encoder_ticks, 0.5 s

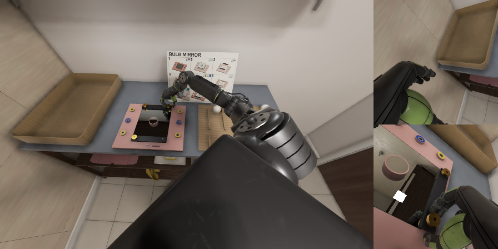R joints 32 46 -25 74 74 -63 -39, 541 -352 45, 0 1 -100, 77 63 1, 35, tips 16 23 124, 24 73 125, 6 74 126, -10 40 67, -21 39 60. L joints 114 62 -73 111 86 -97 48, 441 274 450, 0 0 -100, -100 0 0, 96, tips 15 12 123, 21 -106 124, 4 -106 125, -13 -107 122, -28 -104 102. Torso joints 460. Base. Head -44 55. Camera 74 -49 618, 41 -40 -82, -69 -72 0
2409,2573,1767,2896,2890,1333,1601,35,16,23,124,24,73,125,6,74,126,-10,40,67,-21,39,60,3349,2754,1213,3310,3031,943,2593,96,15,12,123,21,-106,124,4,-106,125,-13,-107,122,-28,-104,102,460,0,0,2048,1547,2675

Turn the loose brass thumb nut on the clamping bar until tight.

2441,2540,1747,2880,2857,1330,1625,32,15,23,124,23,70,125,7,70,125,-10,40,66,-21,39,59,3350,2756,1214,3313,3033,942,2594,96,15,12,123,21,-106,124,4,-106,125,-13,-107,122,-28,-104,102,460,0,0,2047,1549,2674
